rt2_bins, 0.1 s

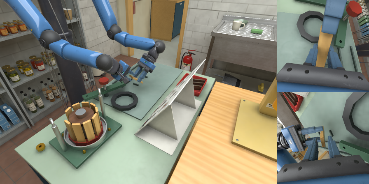R 499 208 944, -19 72 -67, -2 -68 -73, 30. L 488 260 905, -3 -68 -73, -98 -12 15, 31. Base. Camera 1174 -204 1420, -66 45 -60, 57 82 -1

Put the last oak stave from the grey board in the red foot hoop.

0 128 128 128 128 128 128 236 128 128 128 128 128 128 201 128 128 128
